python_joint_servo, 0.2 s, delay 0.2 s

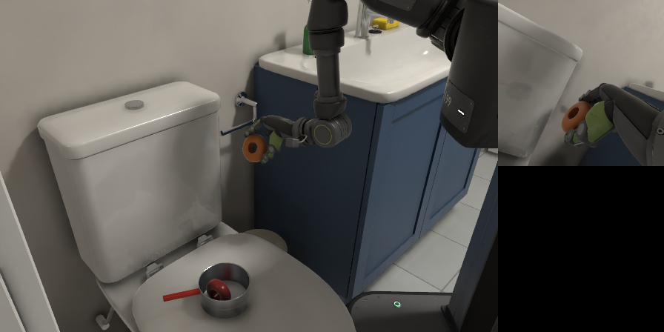R joints 118 7 2 126 36 78 20, 450 -260 210, 54 -19 -82, 46 -75 48, 63, tips 16 10 114, 26 89 113, 6 88 114, -12 47 56, -26 45 51. Torso joints 605. Camera 434 637 674, 4 -86 -50, -100 -4 -1
arm.servo_j([2.058, 0.119, 0.044, 2.193, 0.625, 1.360, 0.353])
arm.gripper.move(0.063)
arm.move_thumb(0.016, 0.010, 0.114)
arm.move_index(0.026, 0.089, 0.113)
arm.move_middle(0.006, 0.088, 0.114)
arm.move_ring(-0.012, 0.047, 0.056)
arm.move_little(-0.026, 0.045, 0.051)
torso.move(0.605)

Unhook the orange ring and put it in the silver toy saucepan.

arm.servo_j([2.067, 0.050, 0.250, 2.174, 0.731, 1.264, 0.209])
arm.gripper.move(0.048)
arm.move_thumb(0.017, 0.027, 0.112)
arm.move_index(0.025, 0.083, 0.114)
arm.move_middle(0.007, 0.082, 0.114)
arm.move_ring(-0.012, 0.047, 0.055)
arm.move_little(-0.025, 0.045, 0.052)
